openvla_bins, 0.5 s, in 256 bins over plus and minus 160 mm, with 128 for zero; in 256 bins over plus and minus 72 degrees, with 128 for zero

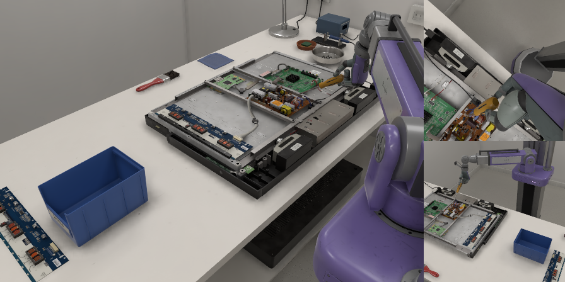R 419 -204 1263, -56 16 82, 45 88 14, 2, tips 16 31 121, 16 63 122, 7 32 70, -8 29 65, -17 31 57. Camera 1596, -2 -80 -59

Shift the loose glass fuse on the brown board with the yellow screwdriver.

116 92 127 120 125 99 0 128 128 128 128 128 128 128 128 128 128 128 128 128 128 128
